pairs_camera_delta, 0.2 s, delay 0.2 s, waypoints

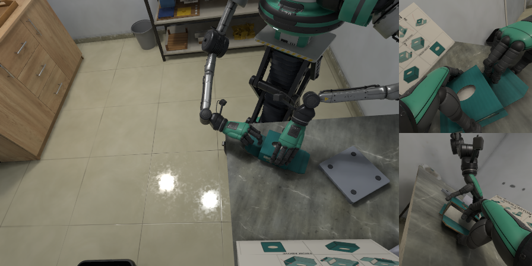R 223 34 912, 66 62 42, 60 -9 -80, 36, tips 15 21 125, 24 72 126, 6 72 125, -10 41 66, -22 39 60. L 308 62 870, -2 53 85, 48 -74 47, 96, tips 15 24 116, 21 -112 122, 4 -106 125, -12 -105 122, -28 -105 102. Base. Camera 834, -12 -54 -83

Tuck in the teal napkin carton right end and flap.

R: position x=+0 y=+0 z=+0 rotation rx=+0.1 ry=-0.3 rz=+0.6 grip=-1 thumb thumb_x=+0 thumb_y=+1 thumb_z=+0 index index_x=+0 index_y=-1 index_z=+0 middle middle_x=+0 middle_y=+0 middle_z=-1 ring ring_x=+0 ring_y=+0 ring_z=+0 little little_x=+0 little_y=+0 little_z=+0 | L: position x=+1 y=+5 z=+8 rotation rx=-0.1 ry=+0.1 rz=+0.0 thumb thumb_x=-2 thumb_y=-6 thumb_z=+3 index index_x=+0 index_y=+12 index_z=+5 middle middle_x=+0 middle_y=+4 middle_z=+1 ring ring_x=+0 ring_y=+5 ring_z=+1 little little_x=+0 little_y=+1 little_z=+0 | base forward=+0 left=+0 turn_left=+0.0
